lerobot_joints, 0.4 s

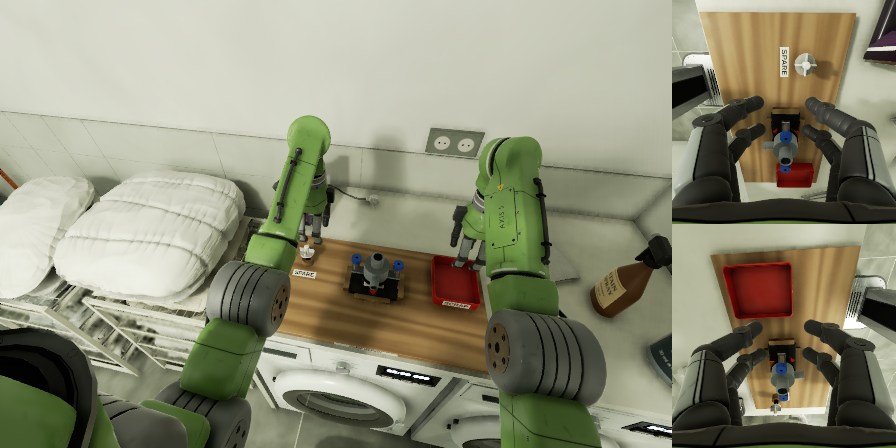R joints -2 20 79 13 122 146 -56, 602 -179 219, 0 1 -100, -100 0 0, 45, tips 18 -31 147, 18 30 147, -18 30 147, -18 -30 147. L joints -2 20 71 25 68 -157 -110, 602 177 218, 0 0 -100, 100 0 0, 45, tips 18 31 147, 18 -30 146, -18 -30 146, -18 31 147. Torso joints 799. Base. Head 13 45. Camera 121 13 752, 68 16 -71, 22 -98 0
{"right_j1.pos": -2.3, "right_j2.pos": 19.6, "right_j3.pos": 79.2, "right_j4.pos": 13.5, "right_j5.pos": 121.5, "right_j6.pos": 146.3, "right_j7.pos": -56.3, "right_grip.pos": 36, "right_thumb_x.pos": 18.4, "right_thumb_y.pos": -30.8, "right_thumb_z.pos": 146.5, "right_index_x.pos": 18.4, "right_index_y.pos": 30.4, "right_index_z.pos": 146.6, "right_middle_x.pos": -18.4, "right_middle_y.pos": 30.4, "right_middle_z.pos": 146.6, "right_ring_x.pos": -18.4, "right_ring_y.pos": -30.4, "right_ring_z.pos": 146.6, "left_j1.pos": -2.0, "left_j2.pos": 19.9, "left_j3.pos": 71.0, "left_j4.pos": 25.5, "left_j5.pos": 68.2, "left_j6.pos": -157.4, "left_j7.pos": -109.7, "left_grip.pos": 36, "left_thumb_x.pos": 18.4, "left_thumb_y.pos": 30.8, "left_thumb_z.pos": 146.7, "left_index_x.pos": 18.4, "left_index_y.pos": -30.4, "left_index_z.pos": 146.4, "left_middle_x.pos": -18.4, "left_middle_y.pos": -30.4, "left_middle_z.pos": 146.4, "left_ring_x.pos": -18.4, "left_ring_y.pos": 30.6, "left_ring_z.pos": 146.6, "t1.pos": 798.6, "forward.pos": 0.0, "left.pos": 0.0, "turn_left.pos": 0.0, "pan.pos": 12.7, "tilt.pos": 45.1}

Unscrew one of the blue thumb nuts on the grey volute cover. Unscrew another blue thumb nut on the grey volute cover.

{"right_j1.pos": -2.4, "right_j2.pos": 19.1, "right_j3.pos": 79.8, "right_j4.pos": 13.5, "right_j5.pos": 121.4, "right_j6.pos": 146.4, "right_j7.pos": -56.4, "right_grip.pos": 36, "right_thumb_x.pos": 18.4, "right_thumb_y.pos": -31.0, "right_thumb_z.pos": 146.6, "right_index_x.pos": 18.4, "right_index_y.pos": 31.2, "right_index_z.pos": 146.6, "right_middle_x.pos": -18.4, "right_middle_y.pos": 31.2, "right_middle_z.pos": 146.6, "right_ring_x.pos": -18.4, "right_ring_y.pos": -31.2, "right_ring_z.pos": 146.6, "left_j1.pos": -1.9, "left_j2.pos": 19.4, "left_j3.pos": 71.6, "left_j4.pos": 25.5, "left_j5.pos": 68.3, "left_j6.pos": -157.6, "left_j7.pos": -109.6, "left_grip.pos": 36, "left_thumb_x.pos": 18.4, "left_thumb_y.pos": 31.0, "left_thumb_z.pos": 147.0, "left_index_x.pos": 18.4, "left_index_y.pos": -30.5, "left_index_z.pos": 146.6, "left_middle_x.pos": -18.4, "left_middle_y.pos": -30.5, "left_middle_z.pos": 146.6, "left_ring_x.pos": -18.4, "left_ring_y.pos": 30.8, "left_ring_z.pos": 146.1, "t1.pos": 798.6, "forward.pos": 12.2, "left.pos": -10.1, "turn_left.pos": 0.7, "pan.pos": 12.7, "tilt.pos": 45.1}
